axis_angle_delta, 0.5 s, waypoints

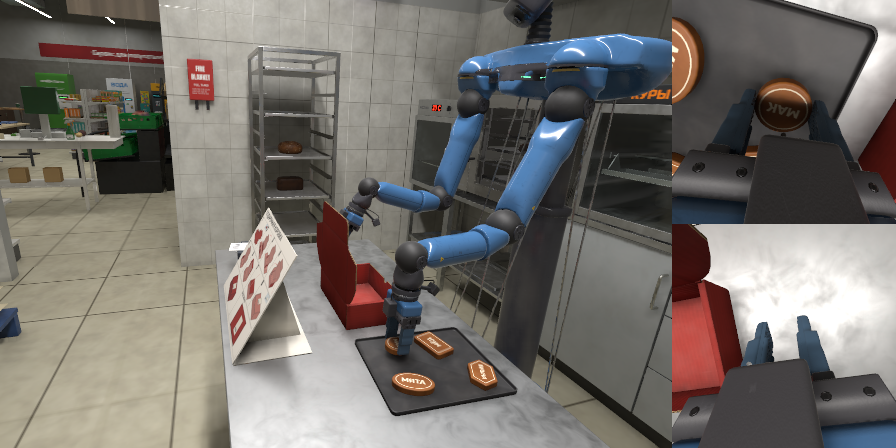R 598 -154 921, 49 2 -87, 3 -100 0, 28. L 581 338 839, 7 1 -100, 3 -100 0, 58. Base. Camera 974 1094 1398, -27 -92 -30, -96 27 4

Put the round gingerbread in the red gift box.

right position: 0.0 0.0 0.0; rotation: 0.42 0.80 -0.44 0.1
left position: -0.7 -5.1 7.9; gripper: 4.9
base: 0.0 0.0 0.0
